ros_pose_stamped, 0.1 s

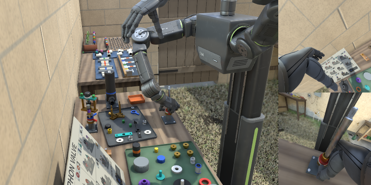R 288 -71 905, -9 -36 -93, -96 29 -2, 26, tips 13 13 91, 13 65 92, 6 37 57, -8 35 51, -18 34 45. L 542 341 1383, 0 0 -100, -100 0 0, 81, tips 13 10 103, 18 -89 104, 3 -90 105, -11 -90 102, -24 -88 86. Base. Camera 745 993 1522, -25 -88 -40, -96 28 -3
right_pose: {position: {x: 0.2875, y: -0.0711, z: 0.9053}, orientation: {x: 0.583, y: -0.790, z: 0.121, w: 0.148}}
right_gripper: {position: 0.0255}
right_thumb: {thumb_x: 0.0128, thumb_y: 0.0127, thumb_z: 0.0909}
right_index: {index_x: 0.0132, index_y: 0.0651, index_z: 0.0917}
right_middle: {middle_x: 0.0057, middle_y: 0.0366, middle_z: 0.0574}
right_ring: {ring_x: -0.0081, ring_y: 0.0346, ring_z: 0.0507}
right_little: {little_x: -0.0178, little_y: 0.0335, little_z: 0.0452}
left_pose: {position: {x: 0.5424, y: 0.3409, z: 1.3825}, orientation: {x: 0.707, y: -0.707, z: -0.001, w: 0.001}}
left_gripper: {position: 0.0806}
left_thumb: {thumb_x: 0.0126, thumb_y: 0.0103, thumb_z: 0.1033}
left_index: {index_x: 0.0177, index_y: -0.0890, index_z: 0.1043}
left_middle: {middle_x: 0.0033, middle_y: -0.0895, middle_z: 0.1053}
left_ring: {ring_x: -0.0105, ring_y: -0.0901, ring_z: 0.1021}
left_little: {little_x: -0.0236, little_y: -0.0879, little_z: 0.0857}
base: {forward: 0.0000, left: 0.0000, turn_left: 0.000}

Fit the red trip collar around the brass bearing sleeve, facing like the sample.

right_pose: {position: {x: 0.2875, y: -0.0712, z: 0.9053}, orientation: {x: 0.583, y: -0.790, z: 0.121, w: 0.148}}
right_gripper: {position: 0.0271}
right_thumb: {thumb_x: 0.0126, thumb_y: 0.0118, thumb_z: 0.0909}
right_index: {index_x: 0.0129, index_y: 0.0664, index_z: 0.0914}
right_middle: {middle_x: 0.0047, middle_y: 0.0366, middle_z: 0.0604}
right_ring: {ring_x: -0.0081, ring_y: 0.0326, ring_z: 0.0537}
right_little: {little_x: -0.0178, little_y: 0.0330, little_z: 0.0484}
left_pose: {position: {x: 0.5422, y: 0.3408, z: 1.3826}, orientation: {x: 0.707, y: -0.707, z: -0.001, w: 0.001}}
base: {forward: 0.0002, left: -0.0001, turn_left: 0.000}
